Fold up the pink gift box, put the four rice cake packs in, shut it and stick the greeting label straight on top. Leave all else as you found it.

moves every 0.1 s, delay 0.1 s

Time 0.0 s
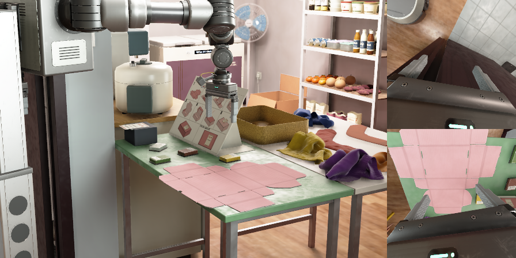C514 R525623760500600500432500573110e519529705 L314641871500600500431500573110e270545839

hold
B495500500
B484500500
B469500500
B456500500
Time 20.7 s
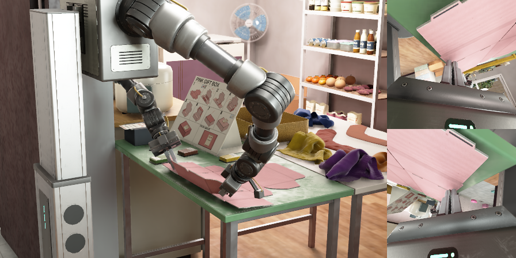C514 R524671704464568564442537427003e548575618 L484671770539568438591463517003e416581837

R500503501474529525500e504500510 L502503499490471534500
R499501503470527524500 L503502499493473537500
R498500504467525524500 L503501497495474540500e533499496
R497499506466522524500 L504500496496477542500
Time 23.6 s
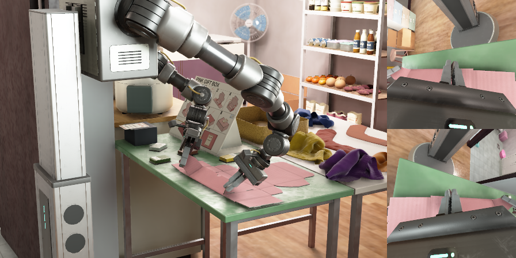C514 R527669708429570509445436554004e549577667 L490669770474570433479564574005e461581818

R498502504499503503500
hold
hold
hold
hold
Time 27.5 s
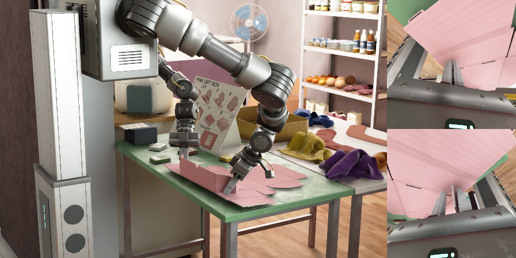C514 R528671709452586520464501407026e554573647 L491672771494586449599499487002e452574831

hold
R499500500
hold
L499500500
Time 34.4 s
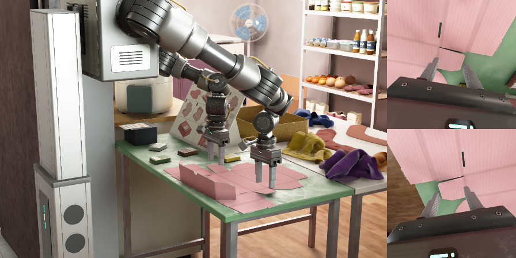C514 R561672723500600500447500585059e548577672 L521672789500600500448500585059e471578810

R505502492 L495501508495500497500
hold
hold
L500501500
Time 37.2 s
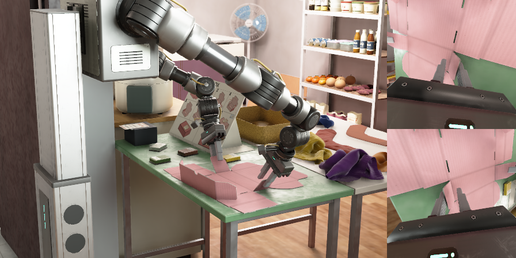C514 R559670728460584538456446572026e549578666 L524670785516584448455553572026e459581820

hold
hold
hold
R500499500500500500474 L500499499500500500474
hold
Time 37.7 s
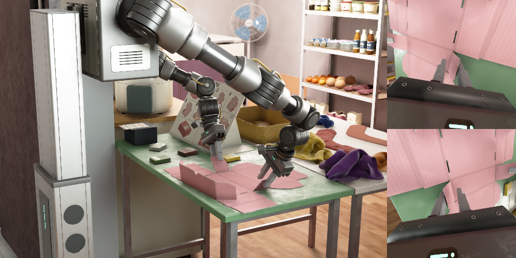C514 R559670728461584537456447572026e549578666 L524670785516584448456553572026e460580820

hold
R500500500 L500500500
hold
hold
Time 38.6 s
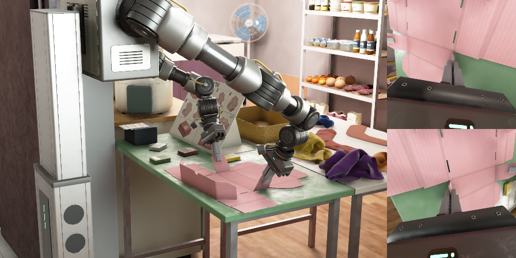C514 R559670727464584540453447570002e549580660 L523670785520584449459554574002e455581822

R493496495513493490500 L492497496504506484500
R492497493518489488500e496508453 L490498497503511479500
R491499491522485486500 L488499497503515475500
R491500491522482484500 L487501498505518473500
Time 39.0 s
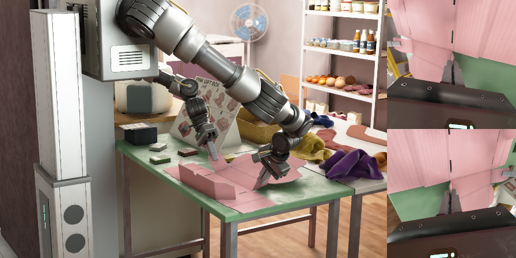C514 R556669725471580553440442555004e548583645 L520669784535579450479558578003e444584827

R492501491520480482500 L488502498508520474500
R493503491517478479500 L489504498511522475500
R495505491515477476500 L490505498514523476500e489498505
R497505493513476474500 L491506500518524477500
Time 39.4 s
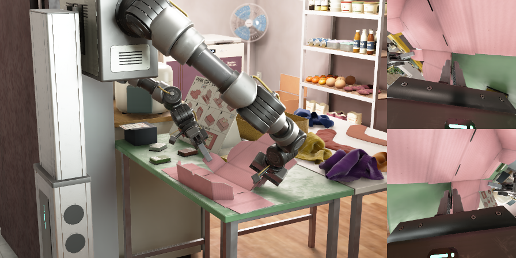C514 R553669722475569568415450519008e544586631 L516669783550568447521550584008e430587830

R499505493511474472500 L494506502521526478500
R499505495510471469500 L496506502523528478500
R499504499509470467500 L499504500525529477500
R500503501507470465500 L501503500528530478500
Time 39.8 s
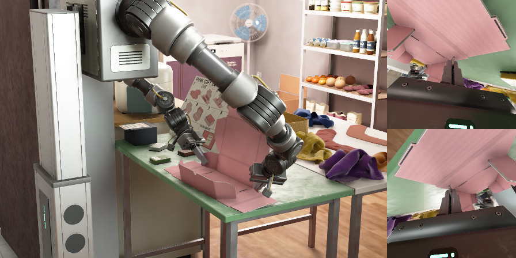C514 R553671718477566571403488480003e544585627 L513671784554566447561512578003e428586832

R500502503505470462500e510488503 L502502499532530479500
R499500505503470459500 L504500497536530479500
R498499506502471457500 L505499495538529479500
R497497507501474458500 L505497493537526480500e511493502
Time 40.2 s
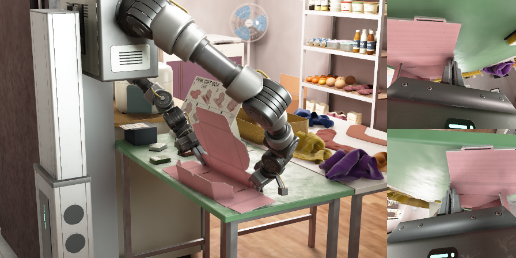C514 R554672718488572568434545440003e548579626 L513672786555572458583455532003e430581835

R496496508501477459500 L505495492536522481500
R494496508501481461500 L504495491534518483500
R493496507501485464500 L504496490532515484500
R493497506501490474500 L503497491523510488500
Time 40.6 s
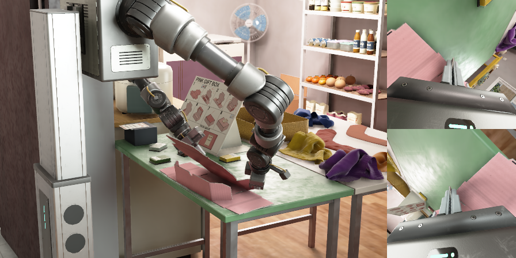C514 R553670719509574567487567427002e548579624 L513670784564574477571432479002e432581835

R494498506501495484500 L503498493514505492500
R496499506501498493500 L503499496506502496500
R496499507501500497500 L503499497502501498500
R497499508 L503499498501501499500
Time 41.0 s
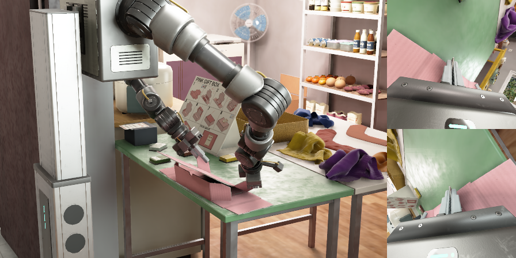C514 R552670719516573566502567426002e546580623 L513670783567572484565432465002e431582834

R496500508502501499500
R497499508502501499500 L504499497500501498500
R497499509 L504499497
R497499509502501499500 L504499498500501498500
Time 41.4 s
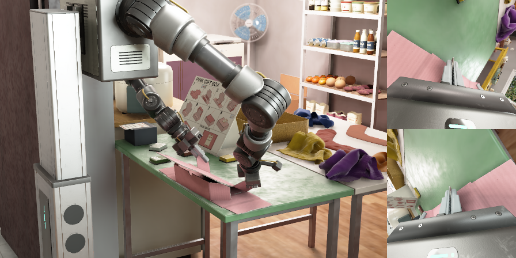C514 R551670720517573566503567425002e546580624 L513670784567573484564433463002e432582834

R497499510 L504499498
R497499510502502499500e499504507 L504499498
R497499510 L505499498499501498500
R496499510 L505499498
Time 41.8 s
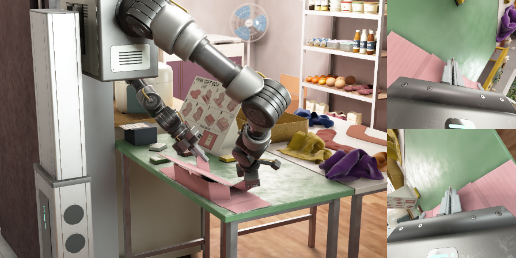C514 R551670721518573565503566425002e547581625 L513670785567573485564433461002e431581834

R496499510502501499500 L505499498499501498500
R496499510 L505499498499501498500
R497499510 L505499498499501498500
R497500510 L505499498499501498500
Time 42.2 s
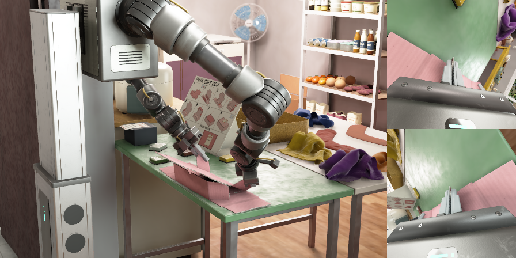C514 R550670722520574565504565424002e547581626 L513670786566573485563434459002e432581835

R497500510502501500500 L504499498
R496499510 L505499498499501498500
R496499510502502499500 L505499498
R496499510 L505499499
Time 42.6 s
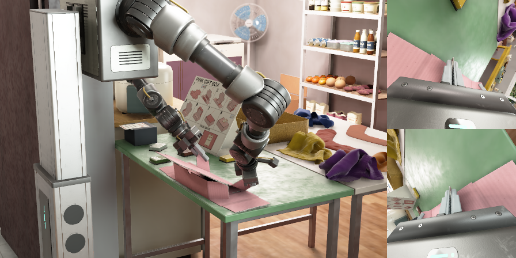C514 R550670724520574564505565424002e547581627 L513670787566574485563435458002e432580835

R497499510 L504499499499500498500
R497499510 L505499499
R497500510 L505499499499501498500
R497500510 L505499500
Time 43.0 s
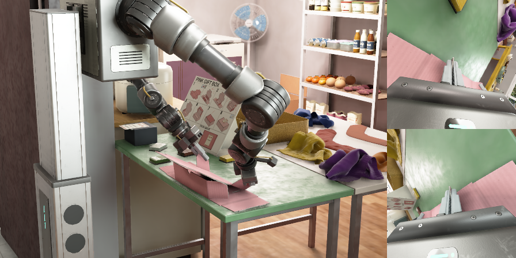C514 R550670725521574564505565424002e547582629 L513670788566574485563435456002e432579836

R497499509502501500500 L505499499
R497499508 L505499498
R497499507503501500500
hold
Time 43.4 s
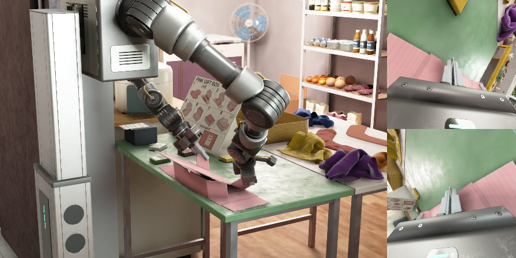C514 R550670726522574564505564423002e547582629 L513670789566574485562435456002e432579836

hold
R497500507 L505500498
R497500508 L505500499499500497500
R497499509 L505499500
R497499509 L505499500
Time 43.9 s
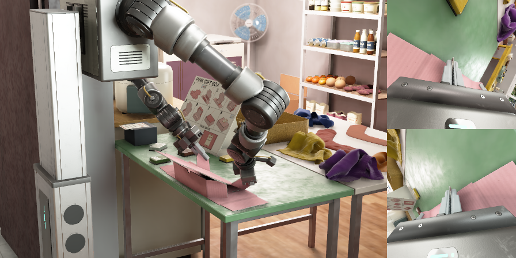C514 R549670726522574564505564424002e546582630 L513670790566574484562435456002e431579836

R497499509502501500500 L505499500499500498500
R497500509 L505499500
L505499500
R497500508 L505500500499500498500
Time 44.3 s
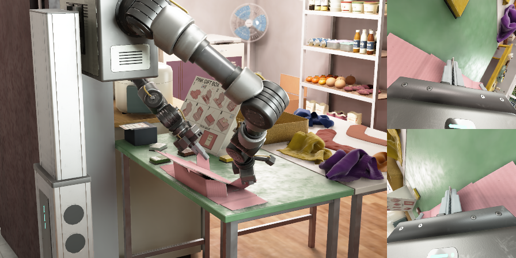C514 R549670727522574563505564423002e546583630 L513670791566574484562435455002e431578837

R497499508 L505499501
R497499508502500500500
L504500500
R498500507 L504500500
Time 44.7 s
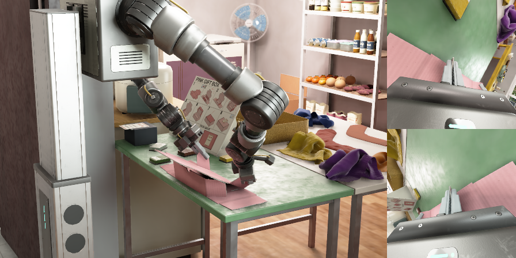C514 R549669728523574563505564423002e546583631 L513669792566574484562435455002e431578837

R497500507 L504500501
L505499500500500498500
R497500506 L505499500
R498500506 L504500500
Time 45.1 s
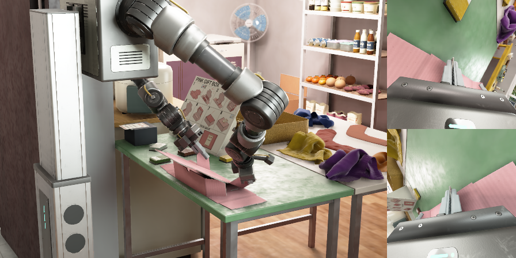C514 R549669729523574563505564423002e546583632 L513669793566574484561435455002e431577837

R498500506 L504500500
hold
hold
L505500500
R498500505
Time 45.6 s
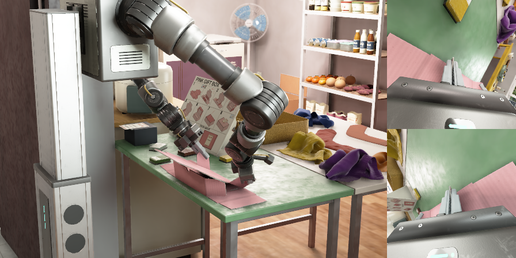C514 R549669729523574563505564423002e546583632 L513670793565574484561436454002e431577837

R498500505503500501500 L504500500498499498500
R500500504503503509500 L505500501492496502500e504498500
R502501503504506518500 L505501502483493506500e505495502
R504503503505511528500 L506503503474488511500e506496501
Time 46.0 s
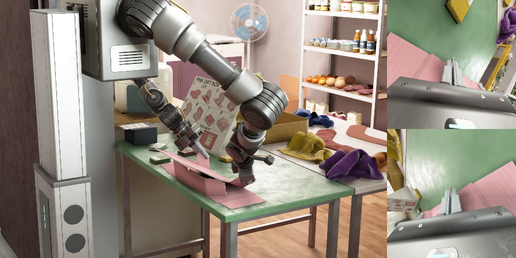C514 R549670729521574564501565424002e546583632 L513670794565574482563435458002e431576838

R503504502505516536500 L505504503468483515500
R501503501504522540500 L503503501465477519500
R498503501503528542500 L501503499464472520500
R496502502501533540500e492510499 L500502496467466521500
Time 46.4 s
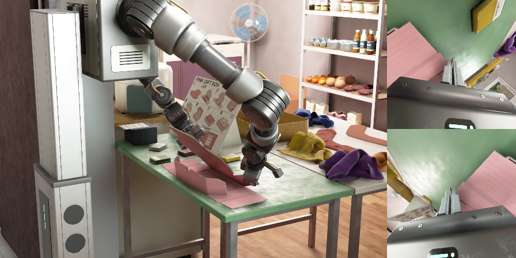C514 R551672728501575566456559433002e547583631 L514672797556575464580441501002e432576838

R493501503499536536500e490512497 L500501493471463521500
R490500504498539531500e486514494 L499500489475461519500
R487500505497542527500e481518492 L498500486479458517500
R484499507498544520500e475523491 L497499482484456512500
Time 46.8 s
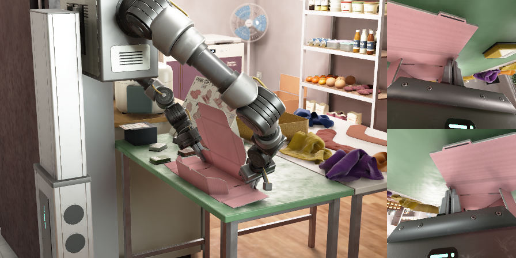C514 R550673727496574567408523469002e543587628 L512672797555574460576477561002e428580837

R482498509499546513500e470528495 L497499480489455508500
R482498511499545509500e467531504 L499499479493456506500
R484499513500543506500e466532515 L502499480494457504500
R486500514501541504500e465531526 L504500481496458502500e502532468
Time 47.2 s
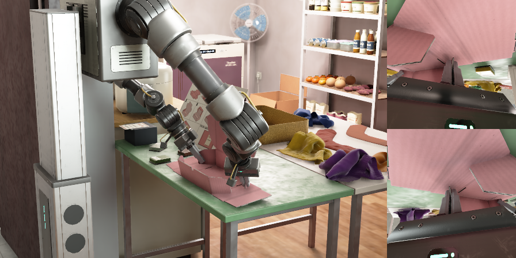C514 R544672728524578559406503534002e531597625 L510672792562577488523497597002e419589831

R487500514501539502500e470527536 L505500482498461500500e509532463
R489500511501532500500e480517538 L504500485499468499500e513526466
R492500507501520499500e491508530 L502500489500480498500
R499500503499499501500e497502501 L502500498500501501500
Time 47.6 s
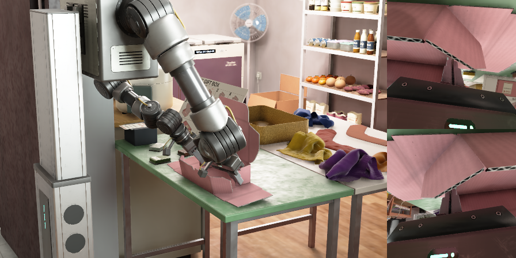C514 R539672732551578536442501581002e518608641 L511672785558578523463500593002e422602815

R505500499497481504500e501497476 L502500505499520504500
R508499496497472504500e506493469 L502499508498529504500
R507499496498470503500e513488477 L501499507499530503500
R505500497499470502500e520485484 L501499507499530502500
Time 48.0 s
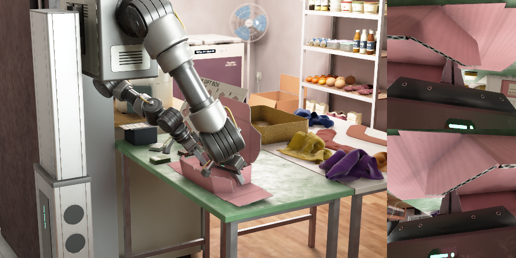C514 R542672731539581545424501565003e521606631 L511672788559581507487500599002e419596824

R505499497500469501500e524481489 L502498507499530500500
R505499497502469500500e525480492 L502499506499531498500
R505499498504470499500e523481494 L502498505498530496500
R502499501503480500500 L502498501498520497500
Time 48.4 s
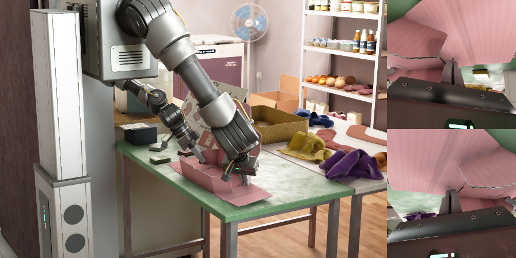C514 R545672728519580556406499533003e528600626 L511672792558580485523501597003e419589831

hold
hold
hold
R497499505502499501524 L503499494499502499524
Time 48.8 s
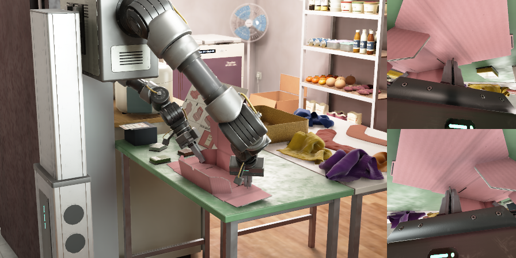C514 R546672727510579560402500518002e532597625 L511672794556579476538501592002e421586833

hold
hold
L502500498499501499500
hold
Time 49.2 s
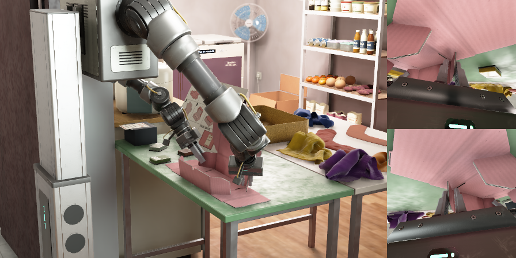C514 R546672728509579561401499517022e531597626 L511672792556579475540501592023e421587833

hold
hold
hold
R500497491 L492497506
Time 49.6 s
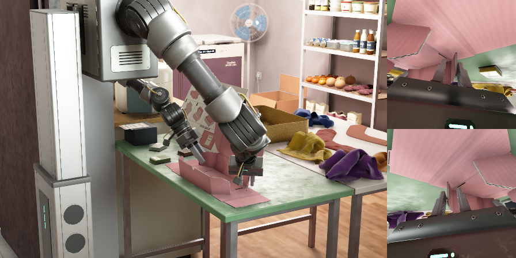C514 R546672729509578561401498517026e532597626 L511672792557578474540501592026e421587833

R500494481500499500500 L484494511499501501500
R499492472500498501500 L476491515499502501500
R498491468500497501507 L473491515500503501507
R496495473498495500500 L476495511501505502500
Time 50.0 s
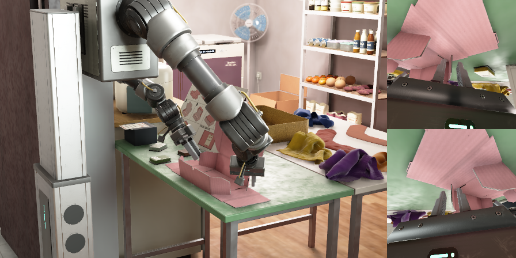C514 R546669718507579561401498514027e532593616 L503669798555579473542502591026e414582837

R495500481495491499535 L482499506503509503535
R495505488491483497500 L488504503507517506500
R496508491487476495540 L490509502511524508540
R496510493486470495533 L492511500512530509540
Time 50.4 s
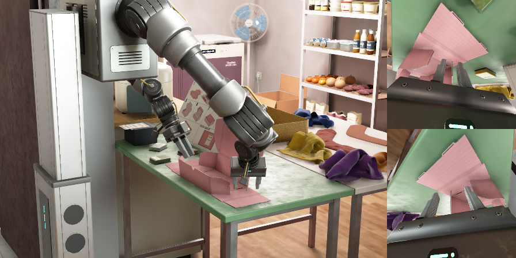C514 R543670712500584555400502497068e535590615 L497669800545584470557499582027e414579839

R497510494487469496534 L492511499511531509540
R498508494489474498500 L494508500508526508540
R498506496492481499500 L496505500505519506540
R498503498496490500500 L498502500502510503532
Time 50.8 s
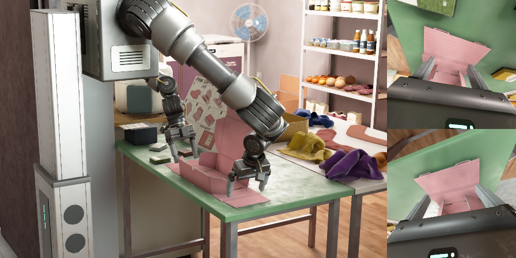C514 R542673710485592537409502458110e543586627 L494673800523592468585497553085e427576839

hold
hold
R500499501500500500500 L500500499500500500500
hold
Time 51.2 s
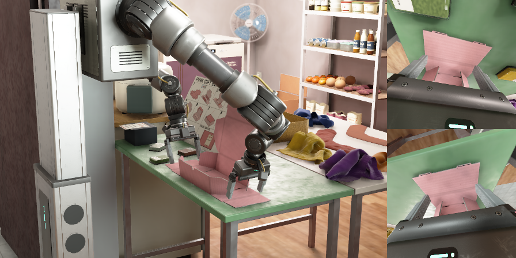C514 R542674710483593534412501453110e544585630 L493674800520593468588498548110e431576839

R500501501 L502501497e505498500
R498501503 L506502491499500499500
R496502506 L510503484
R495503508501500500500 L511505480498501499500
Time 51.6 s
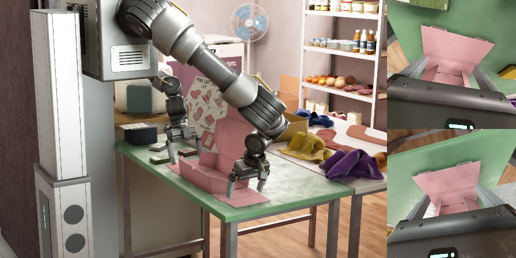C514 R541674711483593534412501453110e544586631 L496675796520592467588498548110e433576837

R494503511e500502508 L510506483
R493503514502500501500 L506508490
R492503516 L502508496
R492503515 L500507499
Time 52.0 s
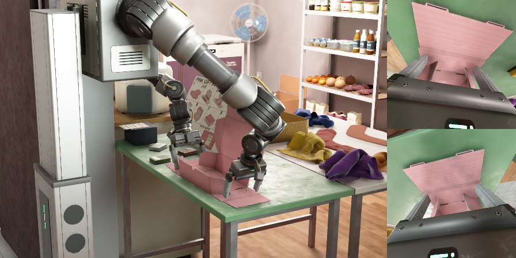C514 R539676716482592536412501453110e544587634 L499677791521592465588498547110e436579835

R492501515502501501487 L500506499
R492501515503501501500
R492501516503500501474 L500505500500500499500
R491501518
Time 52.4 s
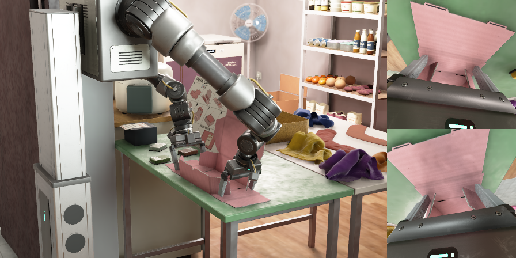C514 R535676722482591538411502454101e543589638 L499678791519591465588499547109e437579834

R490500519501500501482
R489500520
R490500520500500500505
R489500521
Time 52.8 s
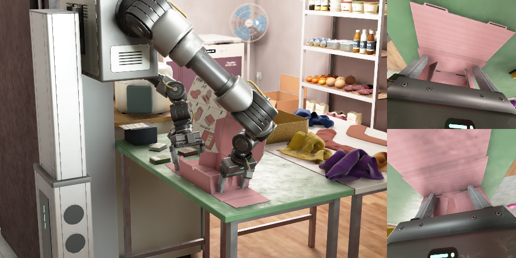C514 R531676729481590539411502454076e541591644 L499678791519591464588500547110e437579834

R489499521500500500516
R490500519
R492500516501500500509
R495500510
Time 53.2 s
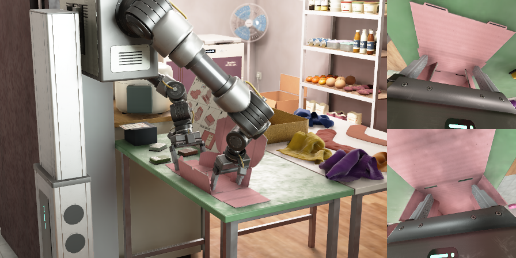C514 R527676737481590539411502454099e539593651 L499678791519591464588500547110e437579834

R497500506
R499500503
R500500502
R500500502
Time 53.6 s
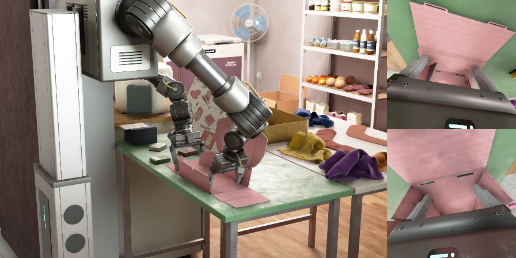C514 R526676739481590540411502454101e539593653 L499678791519591464588500547110e437579834

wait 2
R500500501
hold
R501500499500500500490
R503500494
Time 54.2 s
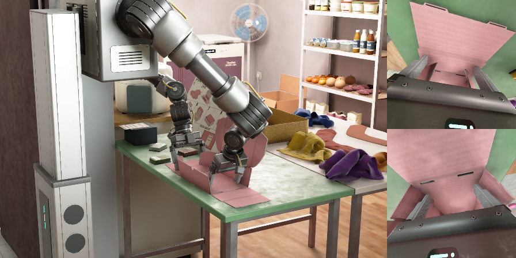C514 R526676740481590540411502454101e538593653 L499678791519591464588500547110e437579834

R507501488500500500490
R510501482500500500481
R512500478499500500490
R514500474
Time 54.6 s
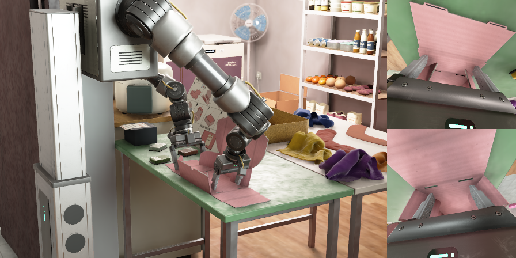C514 R529676734481590540412502453075e540592647 L499678791520591464588500547110e437579834

R515499473498500500514e508490479
R516499472498500499500
R514500477498500499500
R507504485
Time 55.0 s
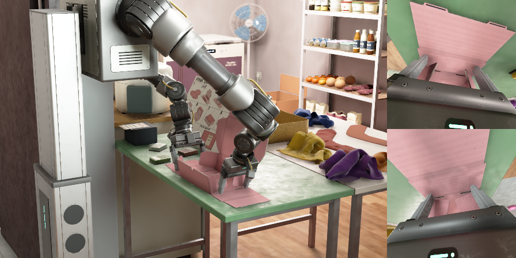C514 R535676724482591538411502454089e542589640 L499678791520591464588500547110e437579834

R503507494
R501509498
R501507500
hold
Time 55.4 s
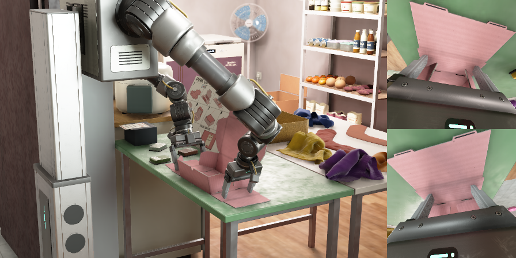C514 R536678720482591537411502453089e542589638 L499678791520591464588500547110e437579834

hold
L500501499
L500498499
L501496498
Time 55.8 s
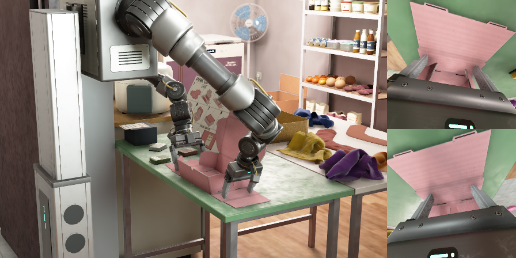C514 R536678720481591537411500453090e542589638 L499678791520591464588499547109e437579834

L503495497500499499483
L505497492499499499500
L507499487498500498472
L509501484
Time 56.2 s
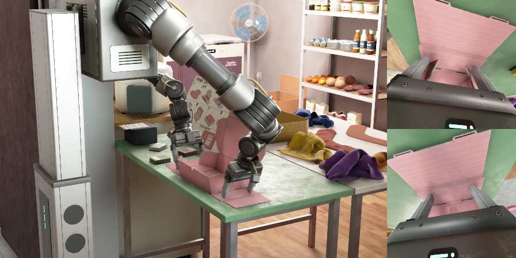C514 R536678720481591537411500453090e542589638 L500676789521591464588498548089e437580834

L510501483499500499494
L510500481499500500500
L511500480499500500507
L512500480
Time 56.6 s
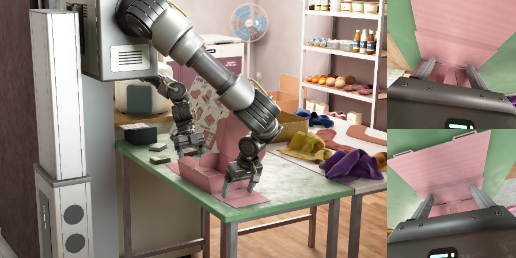C514 R536678720481591537411500453090e542589638 L503676783522590462588498548076e439582831

L512500479500500500518
L511500481
L509500484500500500511
L506500489
